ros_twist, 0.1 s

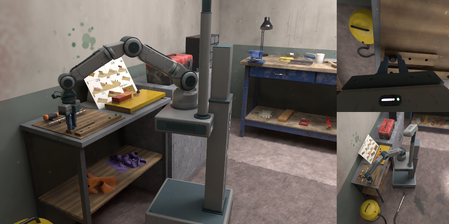R 509 463 889, 0 -1 -100, -4 -100 1, 25. Base. Camera -361 1606 1433, 29 -90 -33, -95 -31 0

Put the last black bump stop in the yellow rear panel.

twist: {linear: {x: 0.000, y: 0.000, z: 0.000}, angular: {x: 0.00, y: 0.00, z: 0.00}}
gripper: {position: 0.000}
cmd_vel: {linear: {x: 0.000, y: 0.000}, angular: {z: 0.00}}
